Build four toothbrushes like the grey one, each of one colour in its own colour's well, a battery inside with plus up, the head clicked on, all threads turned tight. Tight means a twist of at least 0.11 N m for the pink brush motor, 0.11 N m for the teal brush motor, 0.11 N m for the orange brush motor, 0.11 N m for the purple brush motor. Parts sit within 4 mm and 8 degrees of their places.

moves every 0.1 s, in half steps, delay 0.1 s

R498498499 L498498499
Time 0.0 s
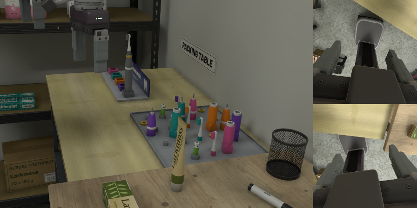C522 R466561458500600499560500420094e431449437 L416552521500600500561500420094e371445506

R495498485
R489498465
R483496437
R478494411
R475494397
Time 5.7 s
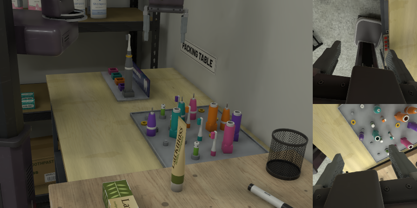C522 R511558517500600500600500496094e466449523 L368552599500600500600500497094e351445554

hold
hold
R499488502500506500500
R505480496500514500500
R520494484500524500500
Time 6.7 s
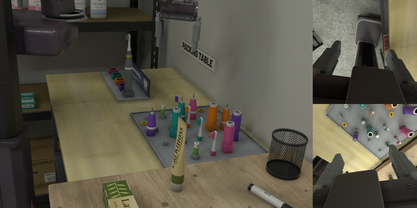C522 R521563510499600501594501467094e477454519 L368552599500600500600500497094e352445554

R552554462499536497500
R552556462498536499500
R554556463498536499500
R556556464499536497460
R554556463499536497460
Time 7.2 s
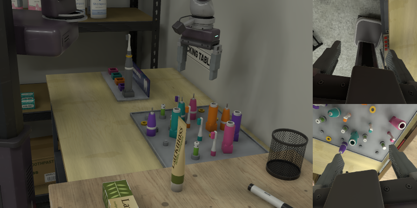C522 R536579500499600500578501437094e493469512 L368552599500600500600500497094e351445554

R553556465499536497460
R553556465498536499482
R554556463498536499500
R555556462499534497500
R552556467499530497500
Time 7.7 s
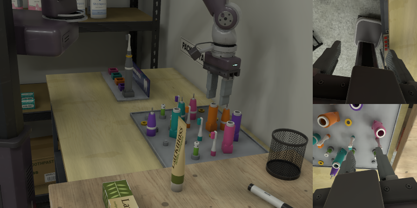C522 R551594490499600500553501415043e505488505 L368552599500600500600500497094e351445554

R533542478499522497500
R514526490499514497500
R504510498
R500500500498502499500
hold
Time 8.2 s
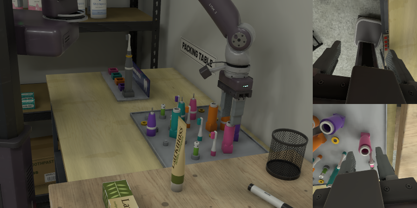C522 R559604485500600500537500407043e510501502 L368552599500600500600500497094e351445554

hold
R501512503
R502526504
R502536501
R499538502
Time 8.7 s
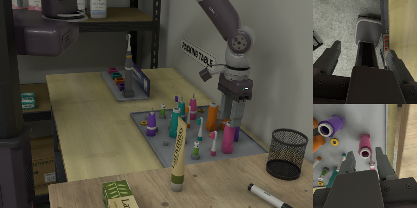C522 R560607485500600500537500407043e510504502 L368552599500600500600500497094e351445554

R497528501
R497516501
R497506501
hold
hold
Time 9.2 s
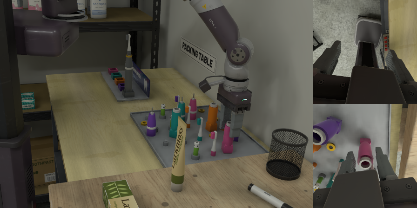C522 R560614485500600500537500407043e511510502 L368552599500600500600500497094e351445554

R499498502500500500460
R499498502500500500460
R497498501500500500473
hold
R497484501
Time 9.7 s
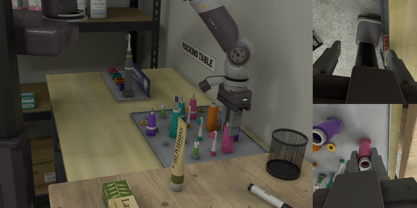C522 R560614485500600500537500407026e511510502 L368552599500600500600500497094e351445554

R497460501
R499430502501498498500
R496406507
R485396519500496500500
R473398539499496502500
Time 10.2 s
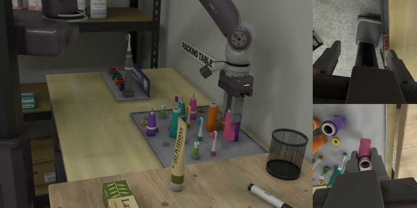C522 R560601486501600500538500407026e509499503 L368552599500600500600500497094e351445554

R460420563501496503500
R451448580501496503500
R443476594501496503500
R439494596502496501500
R438504598502496501500
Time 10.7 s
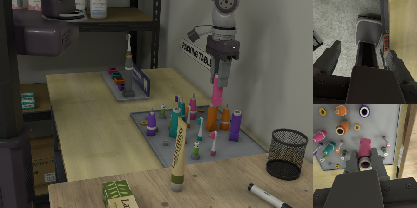C522 R549583503500600499541499409026e501477513 L368552599500600500600500497094e351445554

R436506597
R438506598502498501500
R438506598502496501500
R435508599502496501500
R436508597502496501500
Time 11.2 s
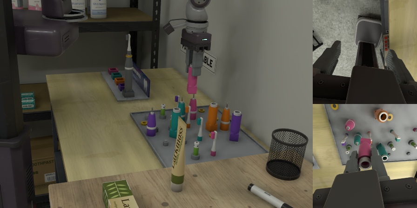C522 R533585529501600499544499410026e495470528 L368552599500600500600500497094e351445554

R438508598
R438508598502496501500
R436508597
R436506597502496501500
R438506598
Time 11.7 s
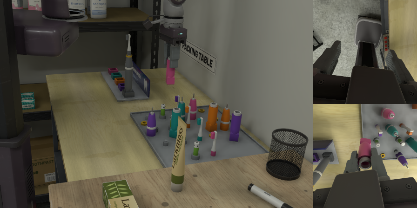C522 R517588554501600499547499412026e488468545 L368552599500600500600500497094e352445554

R435508599502498501500
R436508597503496502500
R438508598
R435506599502496501500
R435506599502496501500
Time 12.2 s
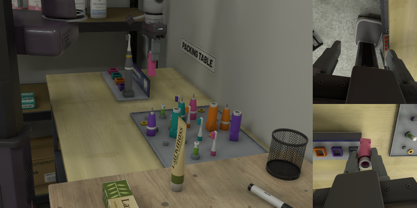C522 R501590580500600499549499413026e480469562 L368552599500600500600500497094e352445554

R436506597
R435508596503498502500
R436508597502496501500
R436508597502496501500
R436508597502496501500
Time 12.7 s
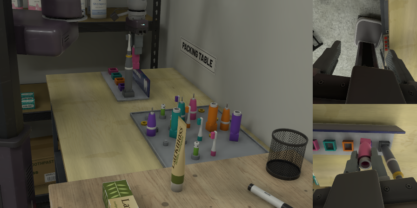C522 R486592603500600499552499414026e468474578 L368552599500600500600500497094e352445554

R436506597503496502500
R435508596
R436510594502498501500
R438516594502496501500
R441528590502496501500
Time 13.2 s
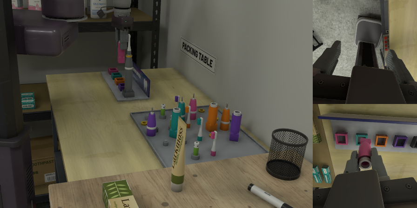C522 R469595631500600499554499416026e457483591 L368552599500600500600500497094e352444554

R452540572502496501500
R472546541
R488536516504498500500
R496516502
R498502499
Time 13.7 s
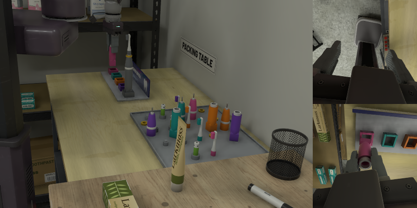C522 R459604647500600499557499418026e451497600 L368552599500600500600500497094e351444554

hold
hold
R503504495
R506508490
R505512492500502500500
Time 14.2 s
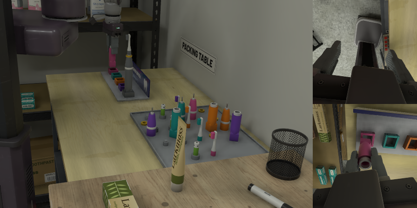C522 R459605647500600500557500418026e451497600 L368552599500600500600500497094e351444554

R502514494
R499518497
R498522499
R498528499
R499534497
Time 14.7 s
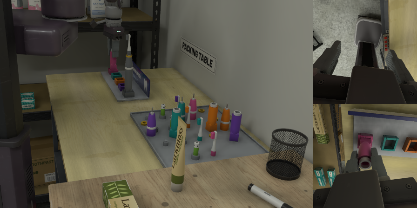C522 R460608646500600500557500418026e452500601 L368552599500600500600500497094e352444554

R499536497
hold
hold
R499524497
R499514497
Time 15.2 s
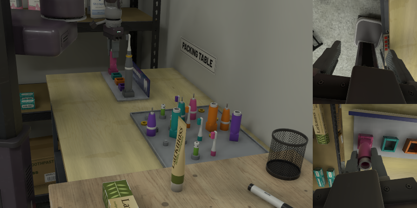C522 R460609646501600501557500418026e452501601 L368552598500600501600500497094e352445555

R498500499
R497484498
R497474498
R497466498
hold
